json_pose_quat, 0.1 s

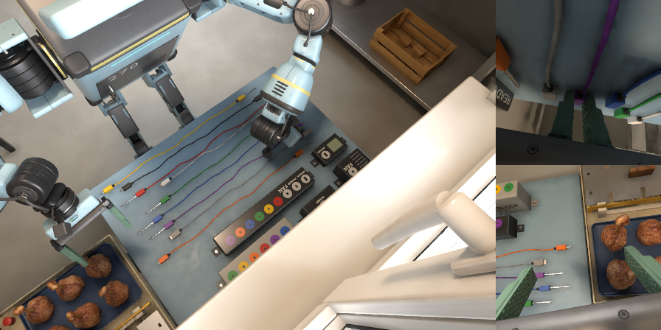R 476 -335 194, 57 6 -82, 10 -99 0, 110. L 482 300 16, -1 71 -71, -100 0 1, 12. Base. Camera 780 -191 991, -28 27 -92, 64 77 3
{"right": {"position": [0.476, -0.335, 0.194], "rotation": [0.017, -0.953, -0.049, -0.300], "gripper": 0.110}, "left": {"position": [0.482, 0.300, 0.016], "rotation": [0.266, -0.651, 0.656, 0.275], "gripper": 0.012}, "base": [0.000, 0.000, 0.000]}

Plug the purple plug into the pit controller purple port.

{"left": {"position": [0.482, 0.300, 0.026], "rotation": [0.259, -0.659, 0.657, 0.260], "gripper": 0.000}}
